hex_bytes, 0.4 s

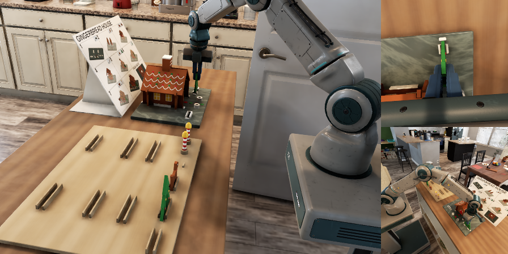R 52 432 1245, 2 100 9, 99 0 -17, 6. Base. Camera 513, 3 47 88, 100 -6 0

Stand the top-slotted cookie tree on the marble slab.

7FA7FC83780E773801FF7800800800
